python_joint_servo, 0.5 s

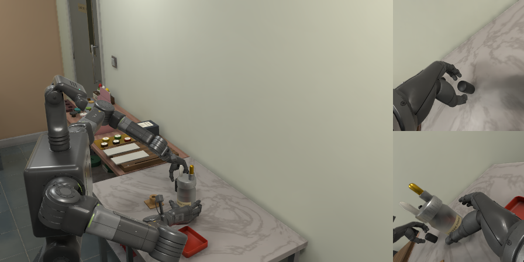R joints 68 12 -116 100 -34 -59 -163, 432 162 117, 23 96 -17, 97 -23 0, 96, tips 15 -12 123, 21 106 124, 4 106 126, -13 107 122, -27 101 104. L joints 97 78 -121 108 43 -53 80, 445 446 76, 0 0 -100, -89 -45 0, 49, tips 15 -15 124, 24 -79 126, 6 -78 125, -10 -40 66, -21 -38 60. Torso joints 375. Base. Camera 203 -1186 1021, 18 90 -39, 98 -19 2
right.servo_j([1.194, 0.217, -2.020, 1.743, -0.593, -1.027, -2.842])
right.gripper.move(0.096)
right.move_thumb(0.015, -0.012, 0.123)
right.move_index(0.021, 0.106, 0.124)
right.move_middle(0.004, 0.106, 0.126)
right.move_ring(-0.013, 0.107, 0.122)
right.move_little(-0.027, 0.101, 0.104)
left.servo_j([1.684, 1.353, -2.106, 1.890, 0.747, -0.921, 1.398])
left.gripper.move(0.049)
left.move_thumb(0.015, -0.015, 0.124)
left.move_index(0.024, -0.079, 0.126)
left.move_middle(0.006, -0.078, 0.125)
left.move_ring(-0.010, -0.040, 0.066)
left.move_little(-0.021, -0.038, 0.060)
torso.move(0.375)
base.move(0.000, 0.000, 0.000)

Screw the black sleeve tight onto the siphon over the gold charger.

right.servo_j([1.141, 0.005, -1.985, 1.471, -0.554, -0.965, -2.831])
right.move_ring(-0.012, 0.107, 0.122)
right.move_little(-0.028, 0.104, 0.102)
left.servo_j([1.616, 1.321, -2.115, 1.859, 0.679, -0.877, 1.472])
left.gripper.move(0.043)
left.move_thumb(0.015, -0.017, 0.125)
left.move_index(0.023, -0.076, 0.125)
left.move_middle(0.007, -0.076, 0.125)
left.move_little(-0.021, -0.039, 0.060)
